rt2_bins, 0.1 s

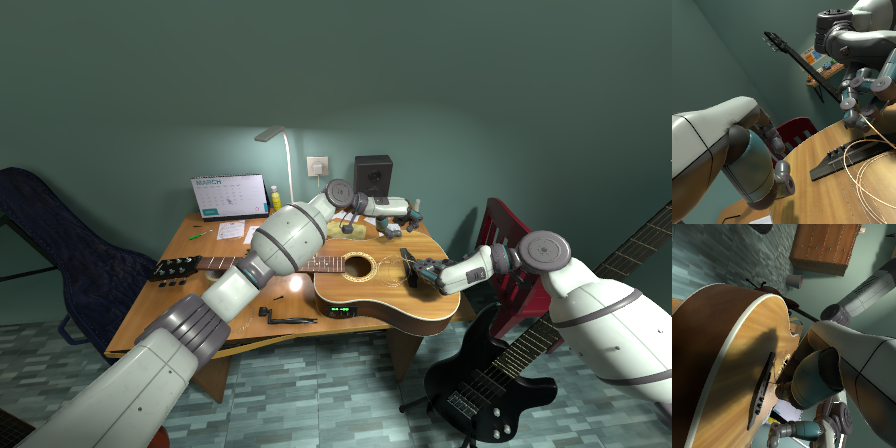R 628 -275 130, 77 43 -46, -55 82 -15, 0, tips 21 50 153, 25 64 155, 8 56 79. L 758 -274 132, 1 -51 -86, -1 86 -51, 4, tips 24 -40 133, 27 -76 135, 9 -54 93. Base. Head -6 40. Camera 225 -9 637, 76 -8 -64, -10 -99 0

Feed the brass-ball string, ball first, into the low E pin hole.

0 128 129 126 128 128 128 255 128 128 128 128 128 128 128 128 128 128 128 128 128 128 128 246 128 128 128 128 128 128 128 128 128 128 128 128 128 128
